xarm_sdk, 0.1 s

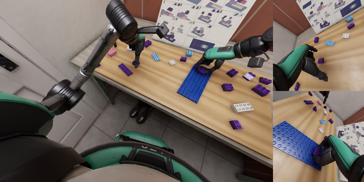R 535 -202 40, 1 1 -100, 38 93 1, 15, tips 15 25 124, 15 66 125, 6 45 63, -10 42 56, -22 41 51. L 490 111 108, 0 0 -100, -100 0 0, 71, tips 15 12 123, 15 -105 124, 6 -43 74, -10 -40 66, -21 -39 60. Base. Camera 139 19 422, 46 16 -87, 25 -97 -4
right.set_servo_cartesian([535.1, -201.9, 40.5, 179.4, 0.6, 157.9])
right.set_gripper_position(134)
right.move_thumb(15.0, 25.1, 124.1)
right.move_index(15.0, 65.7, 125.0)
right.move_middle(6.3, 44.8, 63.1)
right.move_ring(-10.3, 41.9, 56.4)
right.move_little(-21.8, 41.4, 51.2)
left.set_servo_cartesian([490.0, 110.7, 108.1, 179.9, -0.1, -90.0])
left.set_gripper_position(631)
left.move_thumb(15.2, 12.1, 123.0)
left.move_index(14.9, -104.9, 123.8)
left.move_middle(6.1, -43.5, 74.4)
left.move_ring(-10.3, -40.4, 66.4)
left.move_little(-21.3, -38.9, 59.7)
base.move(0.0, 0.0, 0.0)

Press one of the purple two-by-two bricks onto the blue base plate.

right.set_servo_cartesian([535.4, -202.5, 37.6, 179.5, 0.5, 157.9])
right.set_gripper_position(16)
right.move_thumb(15.0, 25.6, 124.1)
right.move_index(15.0, 65.3, 125.0)
right.move_middle(6.3, 44.4, 63.1)
right.move_ring(-10.5, 42.1, 56.2)
right.move_little(-21.4, 41.4, 51.1)
left.set_servo_cartesian([517.2, 126.6, 109.9, 179.9, -0.1, -89.7])
left.set_gripper_position(475)
left.move_thumb(15.2, 1.3, 124.7)
left.move_index(14.9, -88.5, 125.5)
left.move_middle(6.1, -43.5, 74.2)
left.move_ring(-10.4, -40.4, 66.9)
left.move_little(-21.0, -38.9, 59.5)
